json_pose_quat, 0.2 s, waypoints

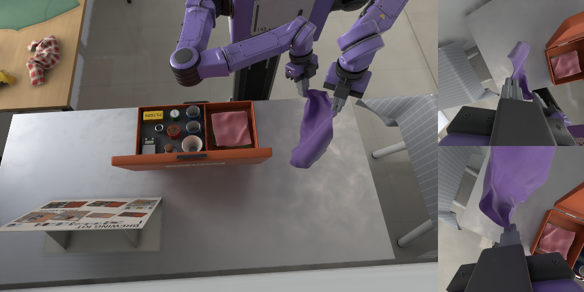R 371 54 275, 35 22 -91, 53 -85 0, 2. L 515 86 419, 14 10 -99, -53 -84 -16, 2. Base. Camera 916 -259 1111, -40 2 -92, 7 100 -1
{"right": {"position": [0.371, 0.054, 0.275], "rotation": [0.058, -0.939, -0.272, -0.201], "gripper": 0.002}, "left": {"position": [0.515, 0.086, 0.419], "rotation": [0.066, -0.957, 0.278, -0.054], "gripper": 0.002}, "base": [0.000, 0.000, 0.000]}

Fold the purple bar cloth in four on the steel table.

{"right": {"position": [0.367, 0.045, 0.286], "rotation": [0.031, -0.953, -0.252, -0.166], "gripper": 0.000}, "left": {"position": [0.525, 0.085, 0.408], "rotation": [0.037, -0.977, 0.206, -0.046], "gripper": 0.000}}
